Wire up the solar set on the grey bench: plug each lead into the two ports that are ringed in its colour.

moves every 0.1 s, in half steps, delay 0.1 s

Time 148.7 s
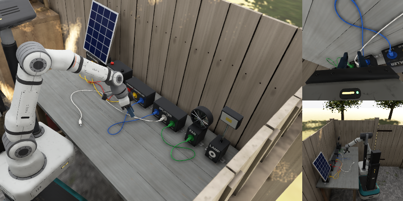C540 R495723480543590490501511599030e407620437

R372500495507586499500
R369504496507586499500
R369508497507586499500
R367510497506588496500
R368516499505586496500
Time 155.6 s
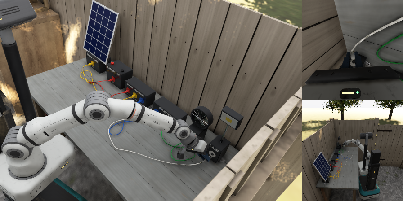C540 R593736425567573491443559558013e466661425

R500500500
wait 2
R510502512499500502500
R520502522496500503500
R522504523
R516500517
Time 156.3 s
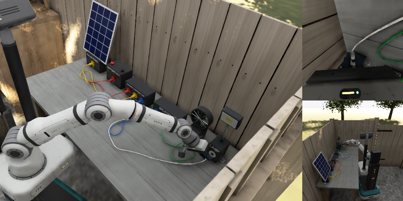C540 R596737428566574490443559557013e469665427

R511498513
R511500513
R515498514
R517500515502498496500
R513500514
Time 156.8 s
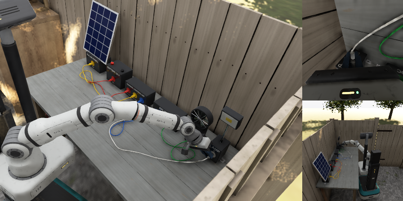C540 R599737431566575490442559557013e471669428

hold
hold
R513498514
R514500516
R516500517
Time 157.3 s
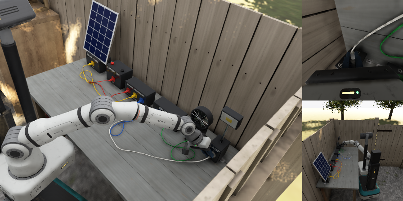C540 R599737431566575490442559557013e471669428

hold
hold
R507498508502498496500
R499498502
R497498501501498498500
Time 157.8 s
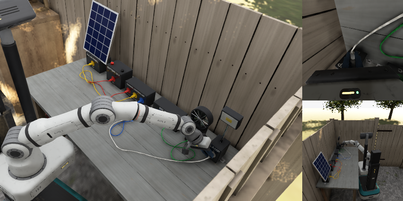C540 R599737431566575490443559557013e471669428

hold
R497498501500500500500
hold
hold
R497498501500500500517
hold
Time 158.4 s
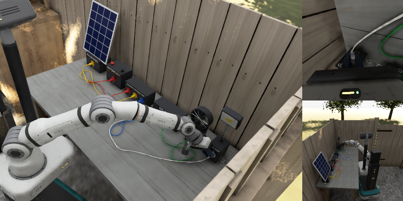C540 R599737431566574490443559557013e470668428

hold
hold
hold
hold
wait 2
R494488495
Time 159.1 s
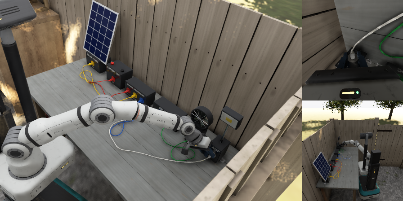C540 R599737431566574490443559557030e470668428

R486474488
R466452483502500501500
R447436480506500505500
R422420485513500514500
R404416493521500524500
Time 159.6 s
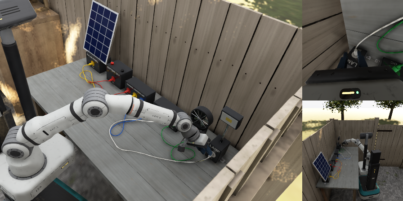C540 R588724427564577493441554560030e461653425

R392418505524498528500
R393426512525498526500
R411442515518500518500
R435460512510500512500
R464478509
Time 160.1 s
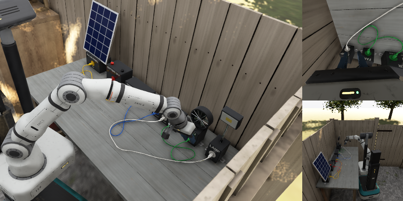C540 R565706429549587508433532567030e444637421

R483490502
hold
hold
hold
hold
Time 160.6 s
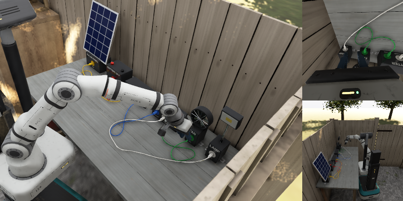C540 R563705430548587508433531567030e442635421

hold
hold
hold
hold
hold
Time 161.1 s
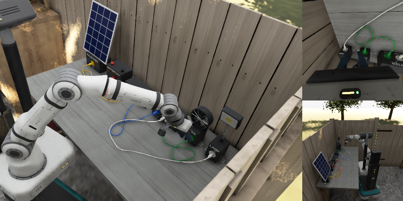C540 R563705430548587508433531567030e442636421

done
